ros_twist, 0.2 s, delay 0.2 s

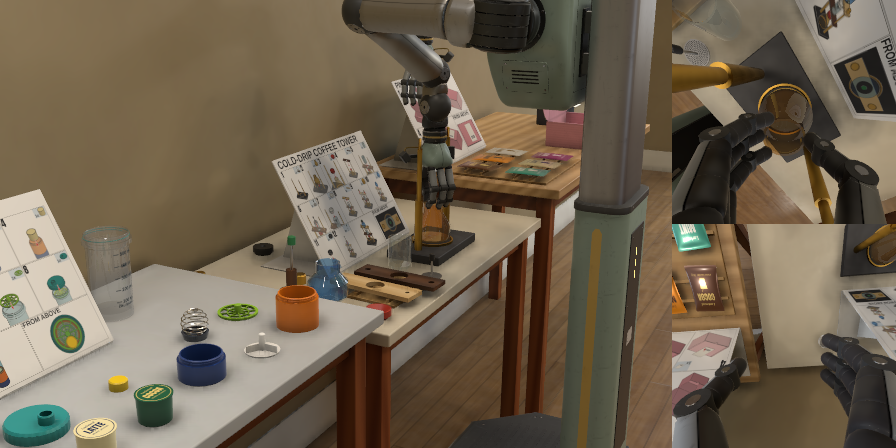R 516 -374 331, 0 0 -100, 0 100 0, 86, tips 0 -53 145, 23 51 147, 0 51 147, -23 51 147. L 333 -57 131, -1 3 -100, 78 -62 -3, 43, tips 0 31 145, 23 -20 146, 0 -30 147, -23 -20 146. Base. Camera -563 1979 732, 48 -83 -29, -87 -50 -1

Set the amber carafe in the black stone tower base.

right_twist: {linear: {x: 0.000, y: 0.000, z: 0.000}, angular: {x: 0.00, y: 0.00, z: 0.00}}
right_gripper: {position: 0.087}
right_thumb: {thumb_x: 0.000, thumb_y: 0.000, thumb_z: 0.000}
right_index: {index_x: 0.000, index_y: 0.000, index_z: 0.000}
right_middle: {middle_x: 0.000, middle_y: 0.000, middle_z: 0.000}
right_ring: {ring_x: 0.000, ring_y: 0.000, ring_z: 0.000}
left_twist: {linear: {x: 0.000, y: -0.002, z: -0.024}, angular: {x: 0.00, y: 0.00, z: 0.00}}
left_gripper: {position: 0.029}
left_thumb: {thumb_x: 0.000, thumb_y: 0.000, thumb_z: 0.000}
left_index: {index_x: 0.000, index_y: 0.000, index_z: 0.000}
left_middle: {middle_x: 0.000, middle_y: 0.000, middle_z: 0.000}
left_ring: {ring_x: 0.000, ring_y: 0.000, ring_z: 0.000}
cmd_vel: {linear: {x: 0.000, y: 0.000}, angular: {z: 0.00}}
